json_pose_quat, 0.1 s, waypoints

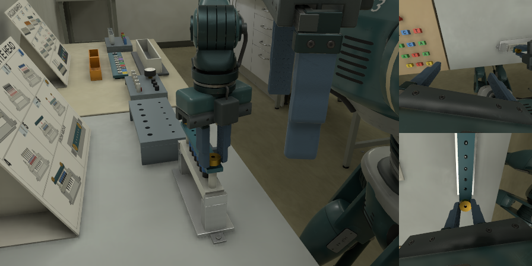R 340 106 145, 0 0 -100, -83 -55 0, 24. L 272 352 342, 0 0 -100, 0 -100 0, 110. Base. Camera 325 633 458, 7 -89 -46, -100 -7 0
{"right": {"position": [0.340, 0.106, 0.145], "rotation": [0.001, 0.882, -0.472, -0.001], "gripper": 0.024}, "left": {"position": [0.272, 0.352, 0.342], "rotation": [0.000, 1.000, 0.001, 0.001], "gripper": 0.110}, "base": [0.000, 0.000, 0.000]}

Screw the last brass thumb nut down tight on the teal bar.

{"right": {"rotation": [0.001, 0.741, -0.671, -0.001], "gripper": 0.000}, "left": {"position": [0.273, 0.351, 0.341]}}
